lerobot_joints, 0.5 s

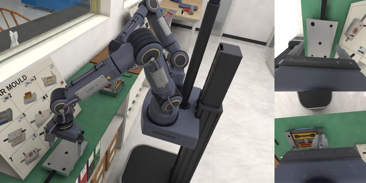R joints -18 44 29 105 -42 58 73, 363 41 74, 1 1 -100, -1 100 1, 11. L joints 39 22 -3 93 -17 53 -122, 372 517 66, 0 0 -100, 100 0 0, 110. Torso joints 509. Base. Camera 45 984 724, 16 -81 -56, -95 -27 13
{"right_j1.pos": -18.5, "right_j2.pos": 43.9, "right_j3.pos": 29.4, "right_j4.pos": 105.5, "right_j5.pos": -42.1, "right_j6.pos": 57.6, "right_j7.pos": 72.9, "right_grip.pos": 10, "left_j1.pos": 38.9, "left_j2.pos": 21.7, "left_j3.pos": -2.5, "left_j4.pos": 92.7, "left_j5.pos": -17.3, "left_j6.pos": 53.4, "left_j7.pos": -122.1, "left_grip.pos": 100, "t1.pos": 509.0, "forward.pos": 0.0, "left.pos": 0.0, "turn_left.pos": 0.0}

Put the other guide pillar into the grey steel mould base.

{"right_j1.pos": -18.7, "right_j2.pos": 45.2, "right_j3.pos": 28.4, "right_j4.pos": 106.0, "right_j5.pos": -43.3, "right_j6.pos": 55.9, "right_j7.pos": 73.7, "right_grip.pos": 0, "left_j1.pos": 38.9, "left_j2.pos": 21.7, "left_j3.pos": -2.5, "left_j4.pos": 92.7, "left_j5.pos": -17.3, "left_j6.pos": 53.4, "left_j7.pos": -122.1, "left_grip.pos": 100, "t1.pos": 509.0, "forward.pos": 0.0, "left.pos": -0.2, "turn_left.pos": 0.0}
